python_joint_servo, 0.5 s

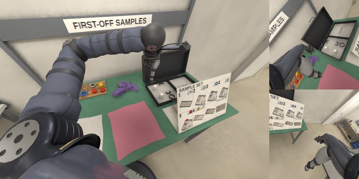R joints 0 77 47 115 84 -102 16, 387 -473 1225, 0 0 -100, 100 0 0, 96, tips 15 -12 123, 21 106 124, 4 106 125, -13 107 122, -28 104 102. L joints 101 44 -78 119 68 -103 87, 505 169 1179, 0 -1 -100, -95 -32 0, 83, tips 15 2 124, 24 -96 126, 6 -96 125, -10 -40 66, -21 -39 59. Torso joints 748. Base. Head 32 46. Camera 119 42 1461, 59 36 -72, 52 -85 0
right.servo_j([0.002, 1.346, 0.815, 2.005, 1.473, -1.789, 0.273])
right.gripper.move(0.096)
right.move_thumb(0.015, -0.012, 0.123)
right.move_index(0.021, 0.106, 0.124)
right.move_middle(0.004, 0.106, 0.125)
right.move_ring(-0.013, 0.107, 0.122)
right.move_little(-0.028, 0.104, 0.102)
left.servo_j([1.759, 0.775, -1.367, 2.074, 1.191, -1.799, 1.517])
left.gripper.move(0.083)
left.move_thumb(0.015, 0.002, 0.124)
left.move_index(0.024, -0.096, 0.126)
left.move_middle(0.006, -0.096, 0.125)
left.move_ring(-0.010, -0.040, 0.066)
left.move_little(-0.021, -0.039, 0.059)
torso.move(0.748)
base.move(0.000, 0.000, 0.000)
head.move(0.551, 0.800)

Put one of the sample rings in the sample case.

right.servo_j([0.003, 1.350, 0.814, 2.005, 1.475, -1.788, 0.275])
left.servo_j([1.746, 1.110, -1.371, 2.277, 1.199, -1.840, 1.563])
left.move_ring(-0.010, -0.040, 0.065)
torso.move(0.747)
